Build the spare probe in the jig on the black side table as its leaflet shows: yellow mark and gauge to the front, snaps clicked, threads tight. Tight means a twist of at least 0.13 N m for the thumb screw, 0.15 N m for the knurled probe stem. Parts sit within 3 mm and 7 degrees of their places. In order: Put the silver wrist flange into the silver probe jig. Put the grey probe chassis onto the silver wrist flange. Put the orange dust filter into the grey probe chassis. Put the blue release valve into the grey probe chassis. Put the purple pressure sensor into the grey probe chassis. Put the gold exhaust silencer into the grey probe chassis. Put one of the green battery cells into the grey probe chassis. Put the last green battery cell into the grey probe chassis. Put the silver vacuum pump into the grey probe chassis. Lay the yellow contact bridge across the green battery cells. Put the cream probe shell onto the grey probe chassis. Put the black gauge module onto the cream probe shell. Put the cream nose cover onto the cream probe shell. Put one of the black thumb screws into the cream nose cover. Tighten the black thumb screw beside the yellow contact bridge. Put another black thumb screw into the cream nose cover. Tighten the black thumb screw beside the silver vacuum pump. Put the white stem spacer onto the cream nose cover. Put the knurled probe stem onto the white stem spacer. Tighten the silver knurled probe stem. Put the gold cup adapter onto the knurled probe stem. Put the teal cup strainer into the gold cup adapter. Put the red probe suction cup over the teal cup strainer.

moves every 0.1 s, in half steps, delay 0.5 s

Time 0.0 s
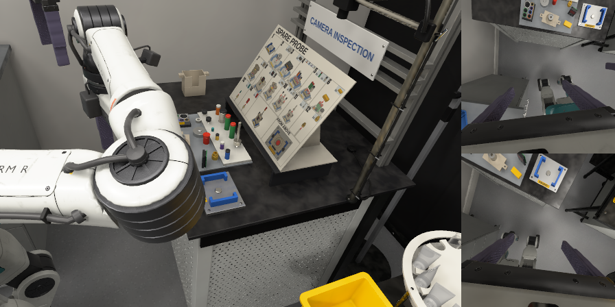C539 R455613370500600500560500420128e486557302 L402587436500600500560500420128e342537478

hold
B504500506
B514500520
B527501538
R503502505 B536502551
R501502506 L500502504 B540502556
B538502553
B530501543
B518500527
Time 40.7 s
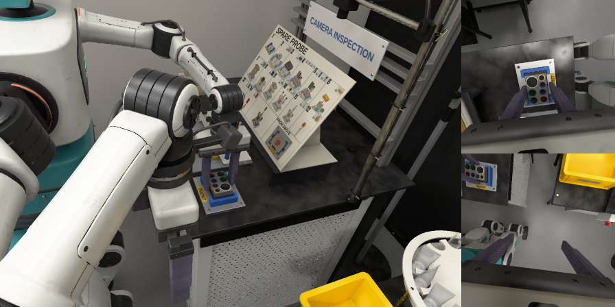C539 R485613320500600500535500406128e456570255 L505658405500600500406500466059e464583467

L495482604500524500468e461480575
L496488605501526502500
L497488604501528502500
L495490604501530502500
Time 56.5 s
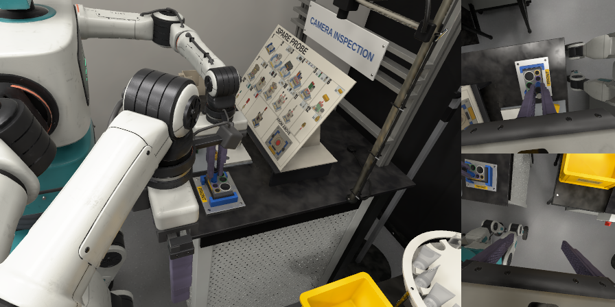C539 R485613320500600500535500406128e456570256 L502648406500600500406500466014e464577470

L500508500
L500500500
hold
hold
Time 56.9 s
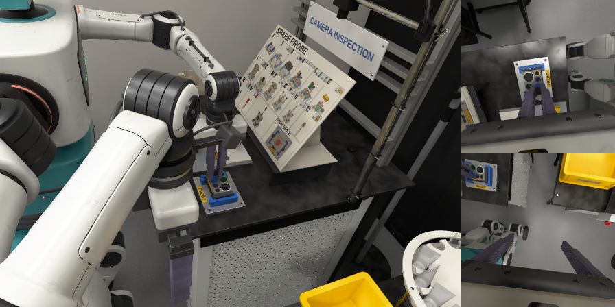C539 R485613320500600500535500406128e456570256 L502651406500600500406500466014e464579470

hold
hold
hold
L500500500500500500510
L500500500500498500509
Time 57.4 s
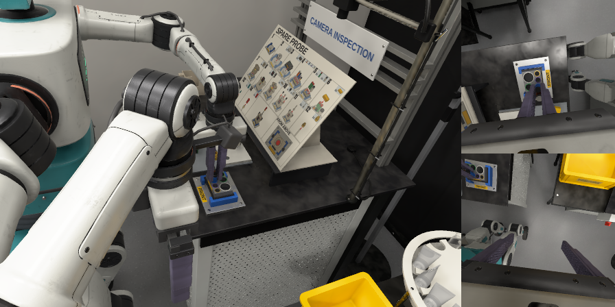C539 R485613320500600500535500406128e456570256 L502652406500600500406500466014e464579470

hold
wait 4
L500486500
L500464500
L503454524
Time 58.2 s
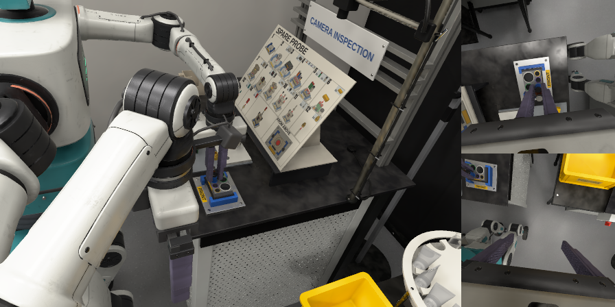C539 R485613320500600500535500406128e456570256 L502652406500600500406500465024e464579470

L507460561
L509476593
L510496610
L512510617e457496568
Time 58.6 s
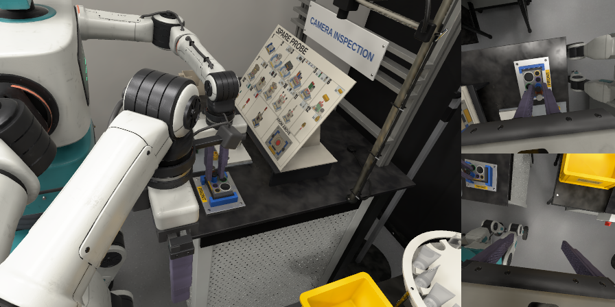C539 R485613320500600500535500406128e456570256 L502650406500600500406500465023e464579470

L510516618
L509520611
L510530602
L508534572
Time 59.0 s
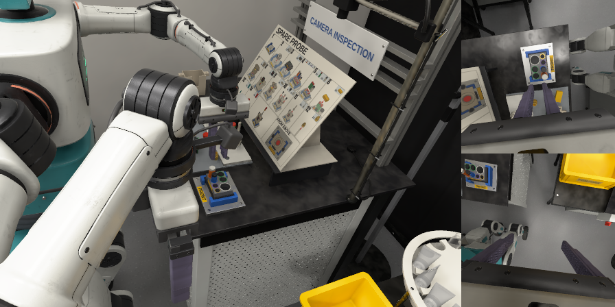C539 R485613320500600500535500406128e456570256 L504642421500600500406500465023e460575479

L502534531
L501524506
hold
hold
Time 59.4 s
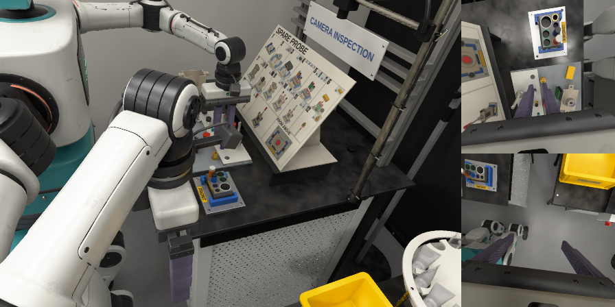C539 R485613320500600500535500406128e456570256 L507647446500600500406500465023e450575494

hold
hold
hold
hold
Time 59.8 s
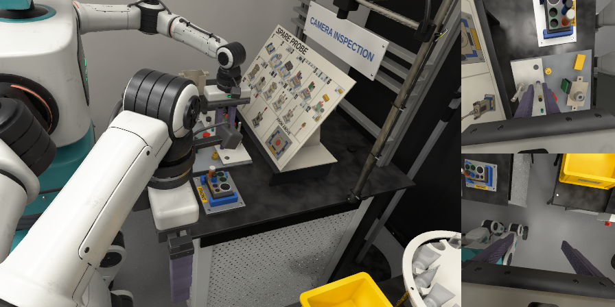C539 R485613320500600500535500406128e456570256 L508653453500600500406500465023e447579497

L500516500
L500532500
L500534500
L500528500
L500516500
L500504500
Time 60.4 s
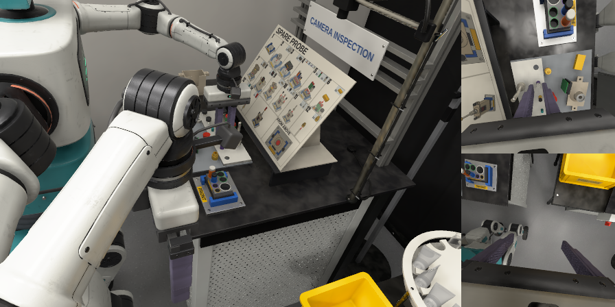C539 R485613320500600500535500406128e456570256 L508653453500600500406500465023e447579497

hold
L500500500500502500477
hold
hold
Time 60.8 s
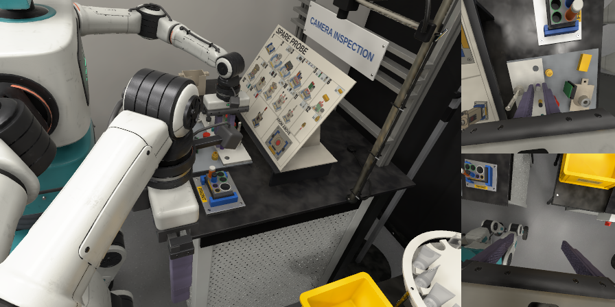C539 R485613320500600500535500406128e456570256 L507660453500600500406500465023e447582496

hold
hold
hold
L499480498
L499460491
